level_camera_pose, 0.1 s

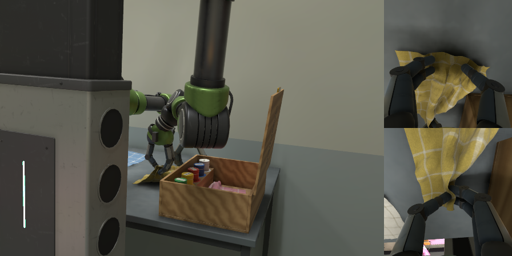R -92 348 1115, 0 100 0, 93 0 -36, 0, tips 0 -2 140, 12 9 145, -12 10 145. L 8 375 1262, -3 100 1, 92 3 -40, 50, tips 0 34 145, 12 -33 146, -12 -33 147. Base. Camera 1200, 1 18 98, 100 -5 0
R477587529500600500593500464000t500500500i500500500m500500500 L502594565497600501592503460050t500500500i500500500m500500500 B500500500

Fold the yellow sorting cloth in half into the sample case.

Rt500513493i500486494m500487494 L502596565498600501592503460050t500501500i500499500
